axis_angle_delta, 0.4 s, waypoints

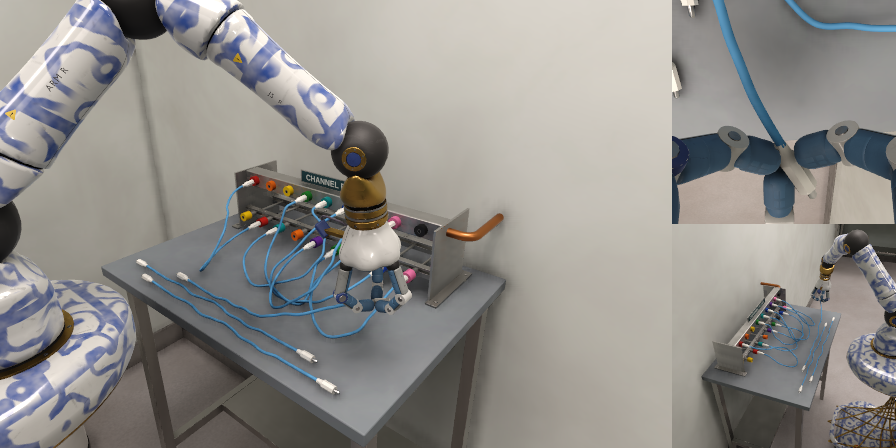R 450 -324 107, 11 -7 -99, 84 -52 13, 9, tips 0 -11 131, 14 7 133, -11 3 131. Base. Camera -45 -648 511, 71 58 -41, 63 -78 0

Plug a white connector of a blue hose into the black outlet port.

position: 4.3 1.3 2.0; rotation: -0.26 -0.10 0.96 17.7; gripper: 0.0; thumb: 0.0 0.4 -0.2; index: -1.0 -0.5 -0.6; middle: 0.6 0.0 -0.3
base: 0.1 0.0 0.0
